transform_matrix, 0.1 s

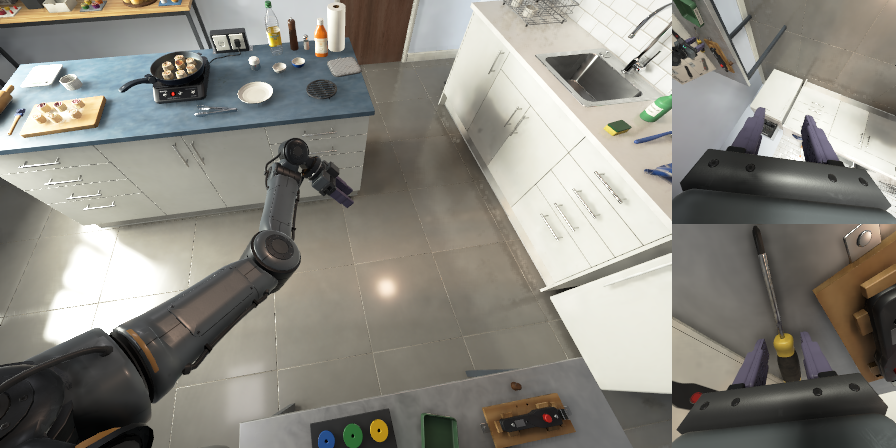R 247 -543 21, 5 -28 -96, 98 18 0, 46. L 649 224 355, 15 -74 -66, 83 45 -32, 52. Base. Camera 218 32 1012, 44 24 -87, 48 -88 0
right matrix: -0.172 0.984 0.048 0.247 0.944 0.178 -0.278 -0.543 -0.282 -0.003 -0.960 0.021; gripper: 0.046
left matrix: -0.534 0.833 0.146 0.649 0.502 0.451 -0.738 0.224 -0.680 -0.321 -0.659 0.355; gripper: 0.052
base: 0.000 0.000 0.000

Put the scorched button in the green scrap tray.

right matrix: -0.180 0.982 0.051 0.250 0.942 0.187 -0.278 -0.542 -0.282 -0.002 -0.959 0.049; gripper: 0.042
left matrix: -0.534 0.833 0.147 0.649 0.501 0.451 -0.739 0.224 -0.681 -0.320 -0.658 0.355
